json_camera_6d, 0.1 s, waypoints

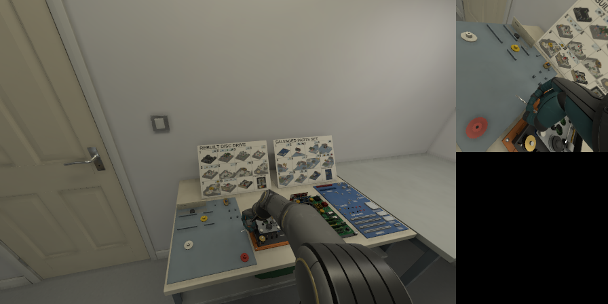R 80 317 623, -4 97 25, -40 -24 89, 0, tips 15 33 91, 17 44 92, 5 32 58. Base. Camera 629, 0 -89 -46
{"arm": {"position": [0.080, 0.317, 0.623], "rotation": [-0.918, 0.063, -0.392, -0.395, -0.244, 0.886], "gripper": 0.000, "thumb": [0.015, 0.033, 0.091], "index": [0.017, 0.044, 0.092], "middle": [0.005, 0.032, 0.058]}, "base": [0.000, 0.000, 0.000]}

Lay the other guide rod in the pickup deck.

{"arm": {"position": [0.095, 0.309, 0.637], "rotation": [-0.985, -0.170, 0.016, 0.060, -0.260, 0.964], "gripper": 0.000, "thumb": [0.015, 0.036, 0.088], "index": [0.017, 0.040, 0.090], "middle": [0.005, 0.033, 0.058]}, "base": [0.000, -0.001, 0.000]}
